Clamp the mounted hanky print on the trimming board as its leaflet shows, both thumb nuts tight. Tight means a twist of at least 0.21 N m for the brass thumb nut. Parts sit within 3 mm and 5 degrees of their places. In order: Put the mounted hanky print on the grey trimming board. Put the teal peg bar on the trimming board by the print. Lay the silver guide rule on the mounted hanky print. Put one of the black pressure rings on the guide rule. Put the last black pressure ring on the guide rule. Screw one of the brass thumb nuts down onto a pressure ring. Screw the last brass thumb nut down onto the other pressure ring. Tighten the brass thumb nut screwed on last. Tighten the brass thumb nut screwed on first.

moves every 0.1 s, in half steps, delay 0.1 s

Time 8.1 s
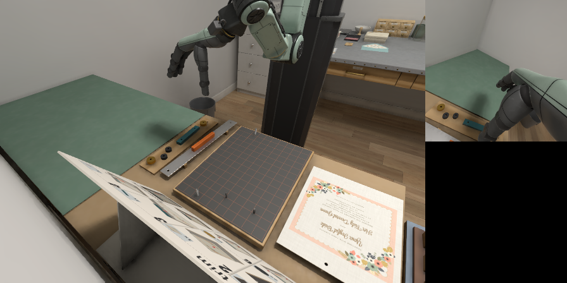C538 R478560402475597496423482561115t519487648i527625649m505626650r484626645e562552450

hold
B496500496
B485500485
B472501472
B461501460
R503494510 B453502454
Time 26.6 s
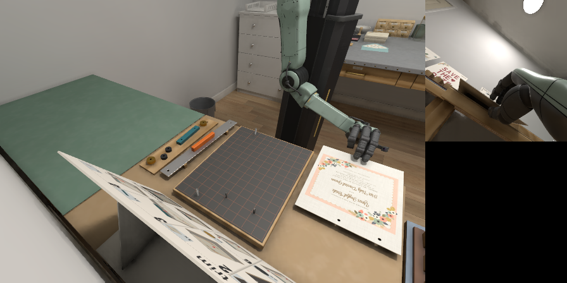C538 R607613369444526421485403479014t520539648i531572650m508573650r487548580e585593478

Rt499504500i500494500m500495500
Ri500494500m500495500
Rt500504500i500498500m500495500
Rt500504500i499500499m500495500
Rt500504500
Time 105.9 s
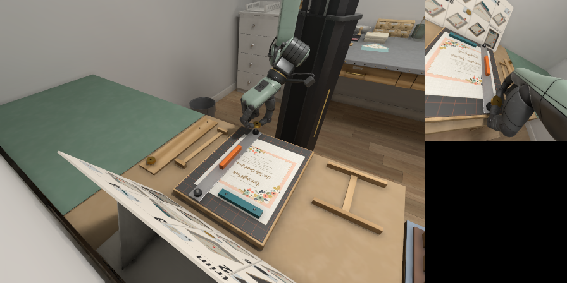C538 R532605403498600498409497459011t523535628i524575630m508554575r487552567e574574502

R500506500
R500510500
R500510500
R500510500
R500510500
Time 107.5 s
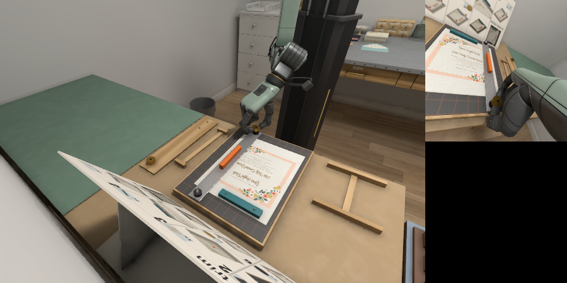C538 R532608403499600498409499460012t522534629i523577631m508554575r487552567e574574503

R504502502t500495501i499503500
R506500502502500498500t500498500m500500501r500499501
R508500503t500495500i499506500m500499503r500499503
R510500503t500499499m500499506r500498505
R510502505t500495500i499506499m500498508r500499506
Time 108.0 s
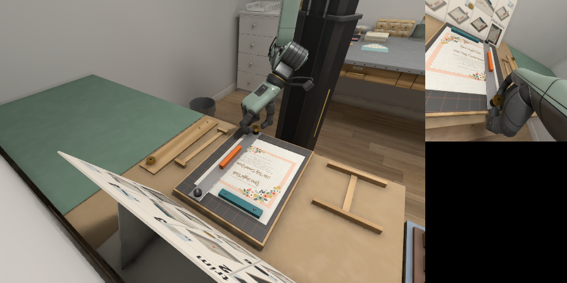C538 R534609404501600500409501460020t522530628i522584631m508553578r487551570e574574502

R508500505t500497500i500503499m500499508r500499506
R506496502t500494500i500505499m500500507r500499506
R506492500i500503499m500500505r500498505
R508490501t499494504i499505501r500499504
R508488501t499497503m500500502
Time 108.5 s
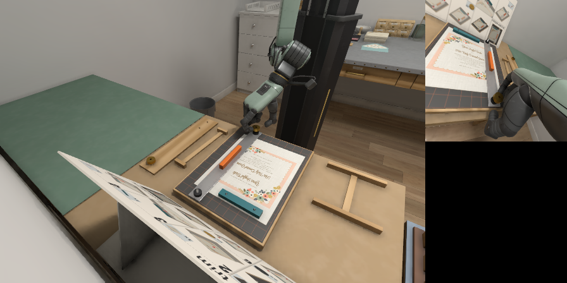C538 R536608405501600500409501459029t522524628i522592630m508552588r487549578e574574503

R506488500t497494508i498504506
R506490500t498497505i499502504
R506490500t497496508i498504509
R508490505t499495510i499502511
R510494525t501495511i500503514
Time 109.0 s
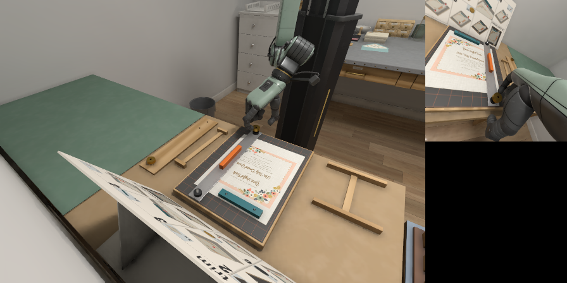C538 R538604405501600500409500459041t518516640i519600641m508552589r487549580e573574503

R515500543t502497507i501499509
R527502542t501498502i500499505
R540502525t500499500i500496502
R544500497t500500499i501495501
R540500475t500499500
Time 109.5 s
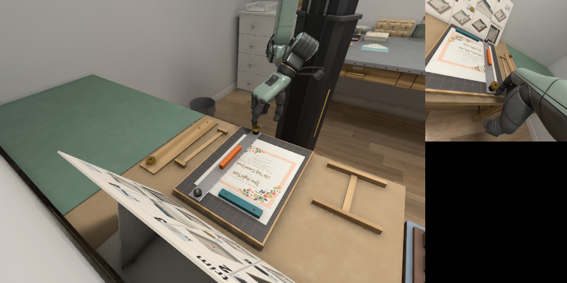C538 R545604413500600499408500460046t519512647i519603651m508552589r487549580e573572511

R521500457i501497499
R499502452t499499501
R474500462i500501498
R459500479t499500500
R456500505i500504498
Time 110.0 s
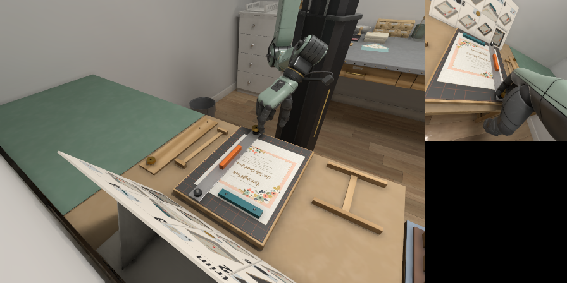C538 R545604403501600500409501459044t519511648i520596649m508552589r487549580e572574502

R460500527i499506499
R477500547i497506499
R501500554
R527500542t501500500i498496500
R543500523i499494500
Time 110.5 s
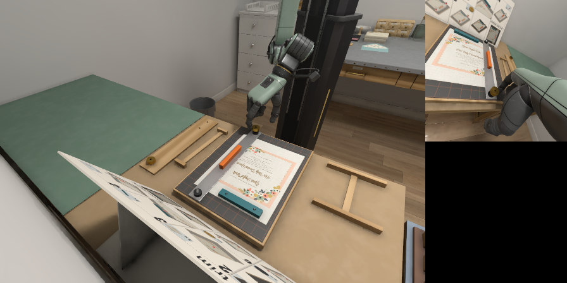C538 R541604412501600499409501459048t519512647i518605648m508552589r487549580e573573510

R544500495i500495500
R538502472t499500500i501494500
R519502457t500499500
R497500452
R472500464t499500500i501501501
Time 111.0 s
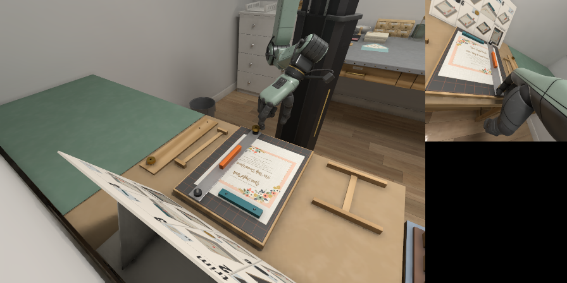C538 R548605406500600500408500460044t519511647i518597648m508552589r487549580e571573506

R457500483t500501500i501503501
R457500509t501500500i500503501
R464500528t501500500i499505500
R474500532
R486500523i498499499
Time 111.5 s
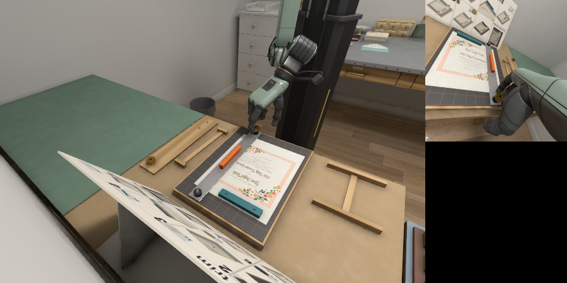C538 R539605405501600500409501459047t520512647i520604649m508552589r487549580e573574503

R497500512
Ri499498500
Ri500498500
R500500500t499500500
R502500504i501498500
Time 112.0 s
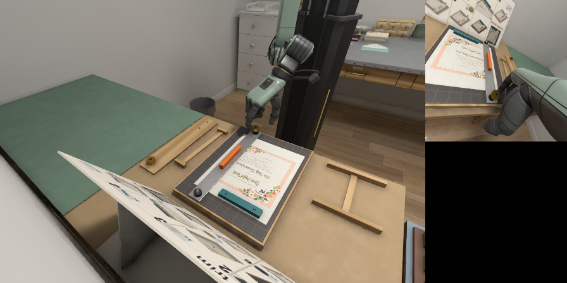C538 R538605407501600500409501459047t520512647i519602648m508552589r487549580e574573505

R511500521500500502500i501498500
R524500534
R538500527i501495500
R548500507
R541500481i501493501
